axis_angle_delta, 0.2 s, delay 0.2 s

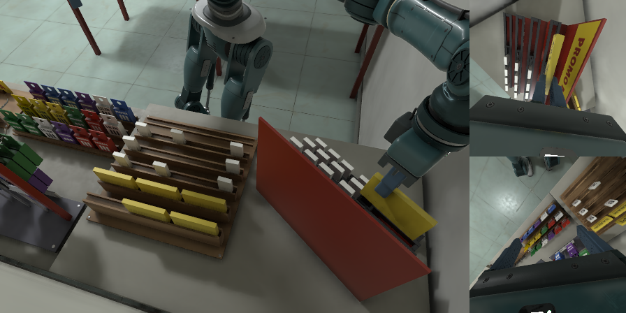R 416 26 375, 0 0 -100, 0 100 0, 110. L 249 761 289, 15 -2 -99, 99 -6 15, 10. Base. Camera 548 776 695, -33 -44 -84, -76 65 -4

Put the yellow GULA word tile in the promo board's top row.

right position: 0.0 0.0 0.0; rotation: -0.53 0.85 -0.02 0.1
left position: 1.0 2.8 -6.3; rotation: 0.94 0.31 0.12 0.7; gripper: 0.0
base: 0.0 0.0 0.0
